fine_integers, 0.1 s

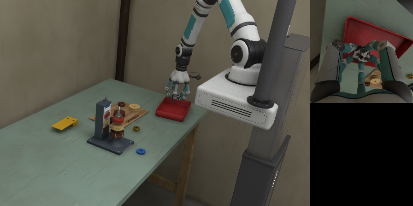R 449 -253 75, 0 0 -100, 37 93 0, 45, tips 0 -31 146, 29 -10 146, 18 24 146, -18 25 146, -28 -9 146. Camera -269 1315 789, 43 -80 -41, -85 -52 12
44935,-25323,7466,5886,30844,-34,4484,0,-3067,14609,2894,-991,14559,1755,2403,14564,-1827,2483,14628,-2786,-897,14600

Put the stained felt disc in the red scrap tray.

44737,-25183,6691,5885,30847,-26,2990,0,-2450,14394,2021,-846,14207,1380,1816,14363,-1277,1672,14258,-2061,-632,14302
